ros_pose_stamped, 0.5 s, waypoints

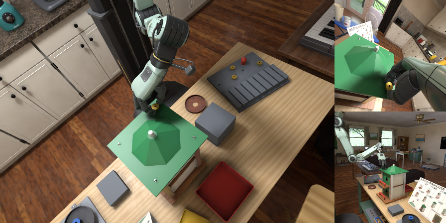R 428 -350 340, 0 -1 -100, -40 -91 1, 17, tips 9 38 147, 33 72 150, 7 77 150, -13 51 67. Base. Camera 770 -559 915, -43 31 -85, 78 60 -18
pose: {position: {x: 0.4282, y: -0.3495, z: 0.3405}, orientation: {x: 0.978, y: -0.207, z: 0.002, w: 0.003}}
gripper: {position: 0.0173}
thumb: {thumb_x: 0.0088, thumb_y: 0.0379, thumb_z: 0.1471}
index: {index_x: 0.0330, index_y: 0.0718, index_z: 0.1497}
middle: {middle_x: 0.0075, middle_y: 0.0769, middle_z: 0.1504}
ring: {ring_x: -0.0134, ring_y: 0.0510, ring_z: 0.0674}
base: {forward: 0.0000, left: 0.0000, turn_left: 0.000}

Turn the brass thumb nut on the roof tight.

pose: {position: {x: 0.4257, y: -0.3476, z: 0.3404}, orientation: {x: 0.978, y: -0.209, z: 0.001, w: 0.000}}
gripper: {position: 0.0311}
thumb: {thumb_x: 0.0156, thumb_y: 0.0313, thumb_z: 0.1476}
index: {index_x: 0.0320, index_y: 0.0817, index_z: 0.1486}
middle: {middle_x: 0.0072, middle_y: 0.0817, middle_z: 0.1497}
ring: {ring_x: -0.0134, ring_y: 0.0498, ring_z: 0.0735}
base: {forward: -0.0001, left: 0.0000, turn_left: 0.000}
